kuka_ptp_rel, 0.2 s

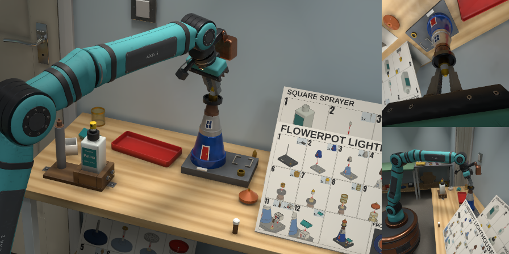R joints 9 14 76 2 64 -5, 891 -118 270, 44 -3 -90, 7 100 0, 16. Camera -545 -969 1069, 73 47 -49, 56 -82 5

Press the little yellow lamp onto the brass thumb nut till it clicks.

PTP_REL {A1 0.01, A2 0.09, A3 0.33, A4 0.01, A5 -0.39, A6 -0.02}
GRIP(0.4)
